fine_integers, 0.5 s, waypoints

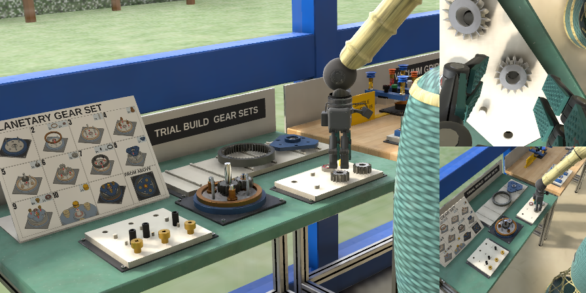R 542 -418 79, 0 0 -100, -37 93 0, 66. Camera -224 1076 615, 59 -75 -28, -79 -61 -6
54205,-41801,7912,5977,-30838,-22,6588

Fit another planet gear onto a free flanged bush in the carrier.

54322,-41727,4887,5884,-30863,18,6587
